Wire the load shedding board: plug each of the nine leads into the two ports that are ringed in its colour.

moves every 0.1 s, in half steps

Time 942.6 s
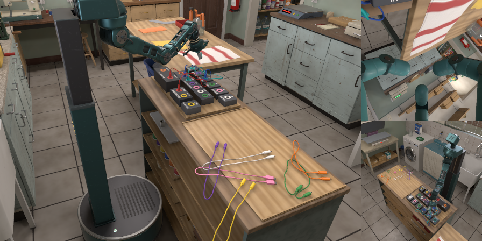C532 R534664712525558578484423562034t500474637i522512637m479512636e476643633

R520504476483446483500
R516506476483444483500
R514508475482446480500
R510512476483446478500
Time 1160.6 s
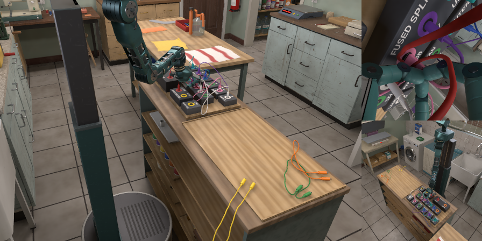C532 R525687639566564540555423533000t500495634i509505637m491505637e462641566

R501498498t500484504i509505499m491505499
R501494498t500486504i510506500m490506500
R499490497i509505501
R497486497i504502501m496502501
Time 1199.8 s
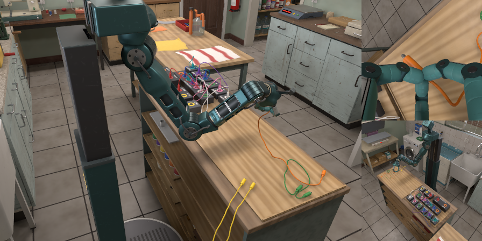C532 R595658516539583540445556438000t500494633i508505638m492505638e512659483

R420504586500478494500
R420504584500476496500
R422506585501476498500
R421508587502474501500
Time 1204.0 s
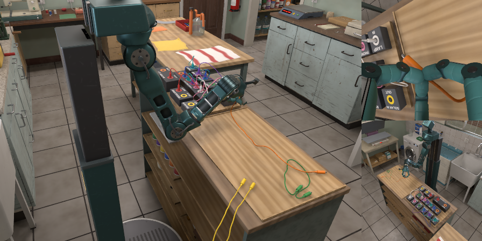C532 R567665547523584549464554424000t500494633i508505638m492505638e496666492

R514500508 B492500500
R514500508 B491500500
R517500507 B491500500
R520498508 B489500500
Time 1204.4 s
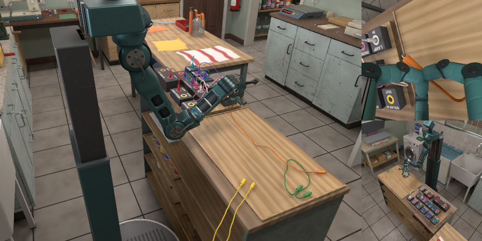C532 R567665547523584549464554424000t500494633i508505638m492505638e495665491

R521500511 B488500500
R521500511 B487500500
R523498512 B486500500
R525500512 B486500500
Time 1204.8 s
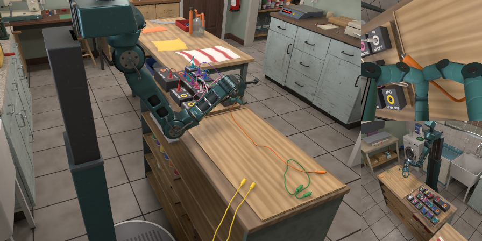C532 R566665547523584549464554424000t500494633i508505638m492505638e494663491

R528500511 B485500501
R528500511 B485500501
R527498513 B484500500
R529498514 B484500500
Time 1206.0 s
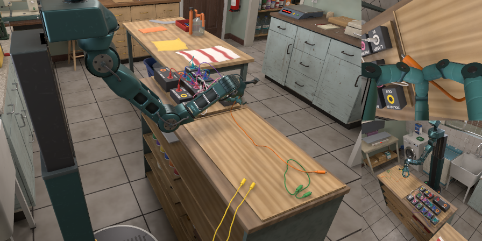C532 R566665547523584549464554424000t500494633i508505638m492505638e489653487

R525500512 B486500500
R525500512 B486500500
R523500512 B486500501
R522498509 B488500501
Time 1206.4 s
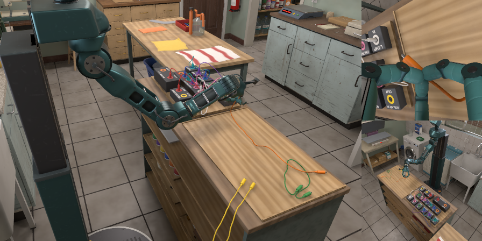C532 R566665547523584549464554424000t500494633i508505638m492505638e487649487

R520498508 B489500500
R518500508 B490500500
R517502507 B490500500
R515500506 B492500500
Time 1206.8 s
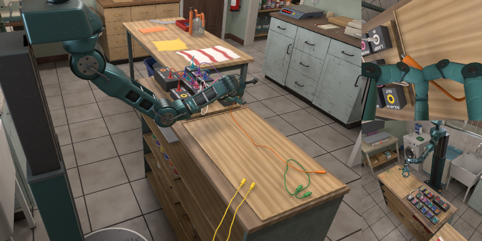C532 R566665547523584549464554424000t500494633i508505638m492505638e486646486

R512500507 B493500500
R510498506 B494500500
R507500503 B496500500
R506500502 B497500500
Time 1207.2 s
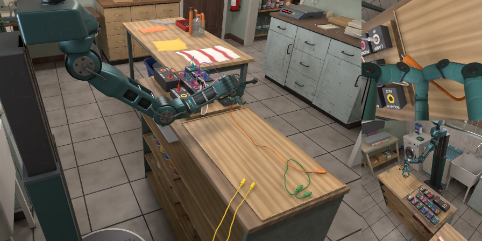C532 R566665547523584549464554424000t500494633i508505638m492505638e486644486

hold
R503500499
R504500495500502500500
B500500501
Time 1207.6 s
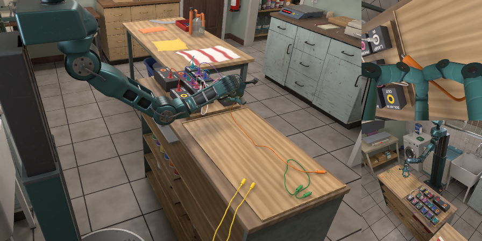C532 R566665547524584549464554424000t500494633i508505638m492505638e486643485

R503500497 B500500503
R502500496 B500500504
R502498496 B500500505
R503500493500502500500 B500500506
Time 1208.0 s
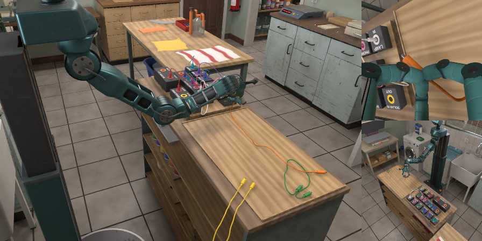C532 R566665548523584549464554424000t500494633i508505638m492505638e486643486

R504500491 B501500506
R505500489500502500500 B501500507
R508500486500502500500 B500500508
R509500484500502500500 B500500509
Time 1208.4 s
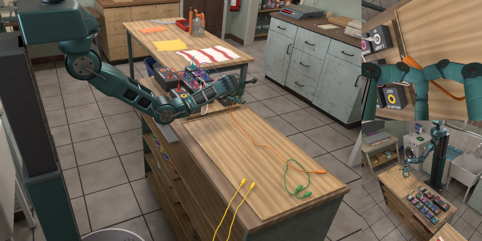C532 R565665549523584549465554424000t500494633i508505638m492505638e485643487

R507498484500504500500 B501500509
R509498480 B501500510
R510500478500504500500 B500500511
R510500478500504500500 B500500512
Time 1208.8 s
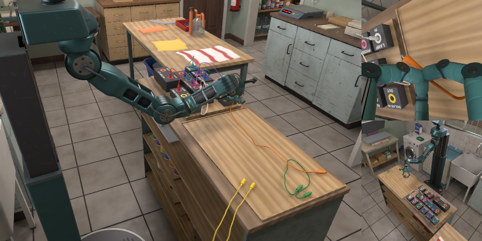C532 R565665549523584549465554424000t500494633i508505638m492505638e485644487

R511500477500504500500 B501500513
R513500473500504500500 B501500513
R516500472500506500500 B501500514
R515500472500506500500 B500500515
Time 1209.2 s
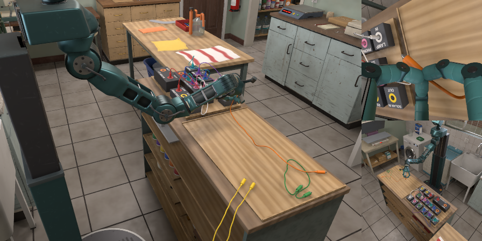C532 R565665550522584550465554424000t500494633i508505638m492505638e485644488

R514500469500506500500 B500500516
R516500468500506500500 B501500516
R518500464500506500500 B501500517
R521500464498506499500 B501500517
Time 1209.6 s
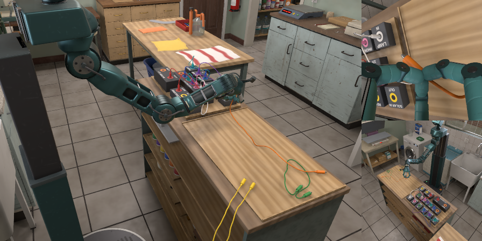C532 R564665551522584550466555424000t500494633i508505638m492505638e485644489

R520500463498506499500 B501500518
R520500461500508500500 B501500519
R519500462500508500500 B501500520
R519498460500508500500 B501500520
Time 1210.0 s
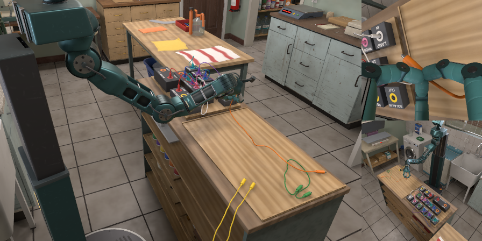C532 R564665552522584549466554423000t500494633i508505638m492505638e484644490

R522500457500508500500 B501500520
R524502456500508500500 B501500521
R523500455500508500500 B501500522
R525498454500508500500 B501500522
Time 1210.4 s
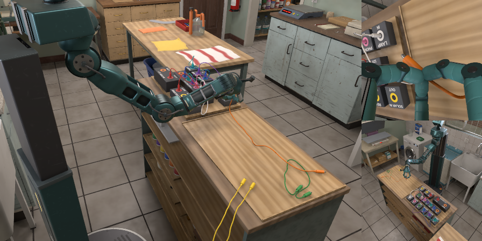C532 R563665552522584550466554423000t500494633i508505638m492505638e484644491

R524500453500508500500 B501500522
R525500451500508500500 B501500523
R526500451500510500500 B501500524
R526500451500510500500 B501500524
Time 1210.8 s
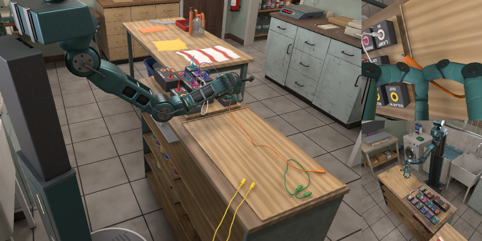C532 R563665553522584550467555423000t500494633i508505638m492505638e484644492

R527500449500510500500 B501500523
R528500447500508500500 B501500523
R529500447499508499500 B501500524
R528500446499510499500 B501500525
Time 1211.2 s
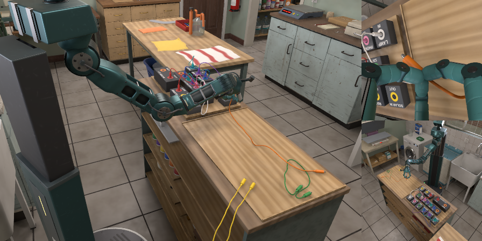C532 R563665553522584550467555423000t500494633i508505638m492505638e483644492

R528498448500510500500 B502500525
R528498447500510500500 B502500525
R530500447500510500500 B501500525
R530500446500510500500 B501500525
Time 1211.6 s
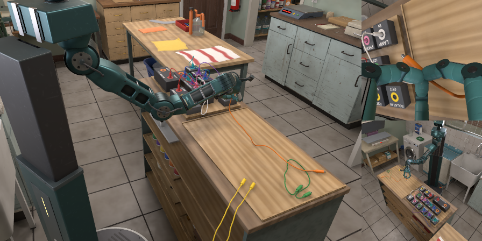C532 R563665554522584550467555423000t500494633i508505638m492505638e483643493

R528498443500510500500 B501500525
R528500445500510500500 B501500525
R529500445500510500500 B501500525
R530500446498510501500 B501500525
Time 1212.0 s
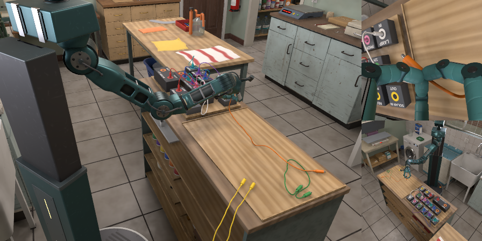C532 R562665554522584550467555423000t500494633i508505638m492505638e483643494

R530500445498510501500 B501500525
R530500444500510500500 B502500525
R528500444500510500500 B502500525
R529500447500510500500 B501500525
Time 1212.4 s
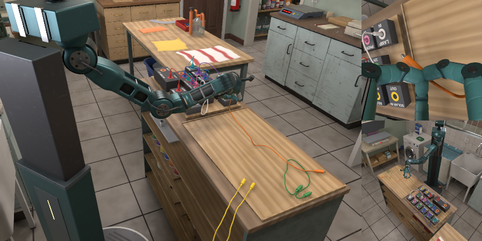C532 R562665554521584550467554423000t500494633i508505638m492505638e483642495

R529500446499510498500 B501500525
R529500445499510498500 B501500524
R530500445500510500500 B501500523
R531498446500510500500 B501500523
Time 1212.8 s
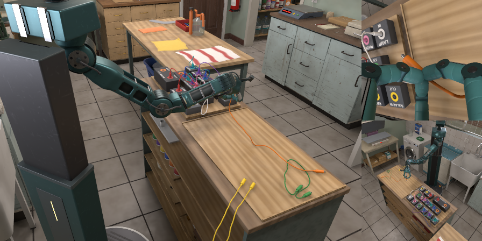C532 R563665553522584550467554423000t500494633i508505638m492505638e482641495

R528498448500510500500 B501500524
R525500450500510500500 B501500523
R525500449500510500500 B501500522
R527500447500510500500 B501500522
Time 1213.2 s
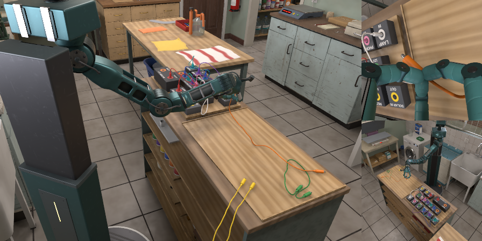C532 R563665553522584550467555423000t500494633i508505638m492505638e482641496

R527500450500508500500 B501500522
R526500451500508500500 B501500521
R525500452498510501500 B501500521
R525500455498510501500 B501500520
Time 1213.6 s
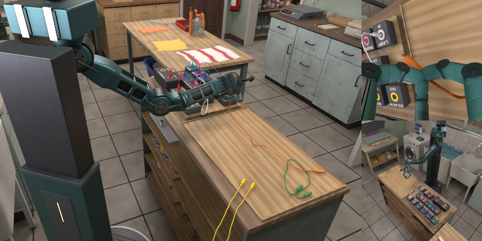C532 R563665553522584550467554423000t500494633i508505638m492505638e481640496

R525500456500508500500 B501500520
R523500455500508500500 B501500519
R522498456500508500500 B501500519
R523498456500508500500 B501500518
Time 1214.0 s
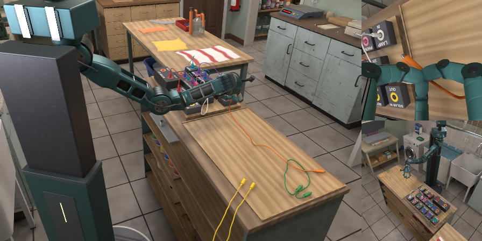C532 R563665552522584550466554423000t500494633i508505638m492505638e481639496

R522500459500508500500 B501500517
R521500462500506498500 B501500516
R520500462500506498500 B501500516
R518500463500508500500 B501500515
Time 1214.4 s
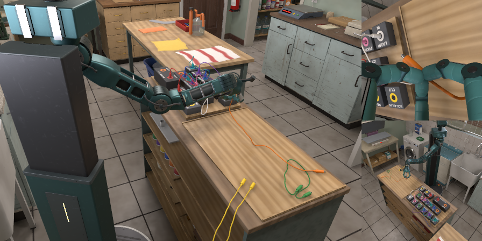C532 R564665552522584550467555423000t500494633i508505638m492505638e481638496

R519500465500508500500 B501500515
R518500468500506500500 B500500514
R516500468500506500500 B500500513
R517498469500506500500 B501500512
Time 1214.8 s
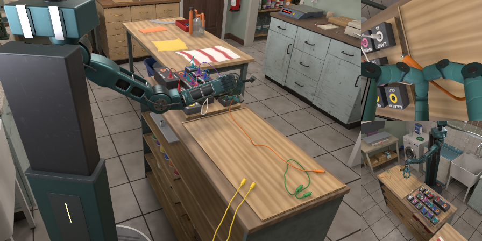C532 R564665551523584550466555423000t500494633i508505638m492505638e481637496

R517498469500504500500 B501500511
R514500473500504500500 B500500510
R513500476500504500500 B500500510
R511500476500504500500 B501500509
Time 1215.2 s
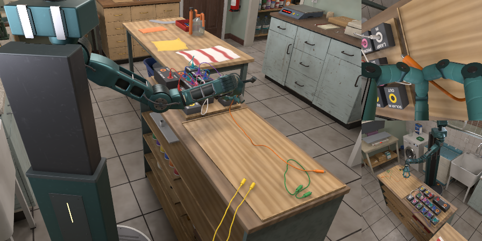C532 R564665550523584550466555424000t500494633i508505638m492505638e481636496

R511500478500504500500 B501500508
R510500483500504500500 B500500507
R510500483500504500500 B500500507
R508500483500504500500 B500500506
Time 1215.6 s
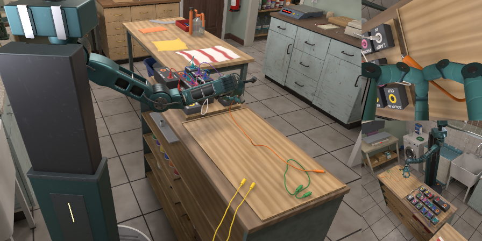C532 R565665550523584550465555424000t500494633i508505638m492505638e481636496

R506498485 B500500505
R507498487500502500500 B500500504
R505500489
R505500491500502500500 B500500502
